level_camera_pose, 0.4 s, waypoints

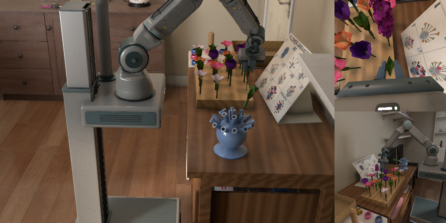R 368 740 1887, 1 86 50, 100 0 -3, 20. Base. Camera 889, 0 45 89, 100 0 0
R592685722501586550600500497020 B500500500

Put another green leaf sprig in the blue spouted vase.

R592675721501586550600500497012
